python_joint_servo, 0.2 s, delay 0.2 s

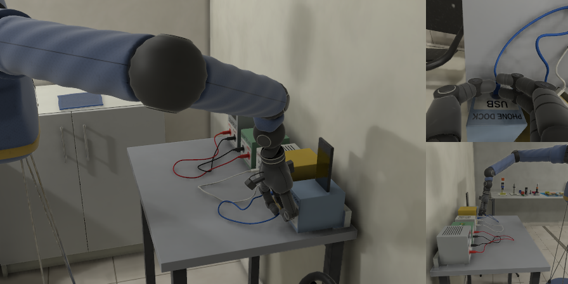R joints 98 61 -119 107 -53 -8 42, 750 -408 45, 24 12 -96, -5 99 11, 2, tips 0 -14 159, 15 7 159, -15 14 161. Torso joints 725. Camera 182 -1455 778, 31 86 -41, 94 -34 0
arm.servo_j([1.716, 1.063, -2.085, 1.874, -0.925, -0.138, 0.727])
arm.gripper.move(0.002)
arm.move_thumb(0.000, -0.014, 0.159)
arm.move_index(0.015, 0.007, 0.159)
arm.move_middle(-0.015, 0.014, 0.161)
torso.move(0.725)

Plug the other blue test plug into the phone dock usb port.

arm.servo_j([1.714, 1.058, -2.083, 1.868, -0.924, -0.138, 0.725])
arm.gripper.move(0.000)
arm.move_thumb(0.000, -0.007, 0.153)
arm.move_index(0.015, 0.005, 0.156)
arm.move_middle(-0.015, 0.005, 0.155)
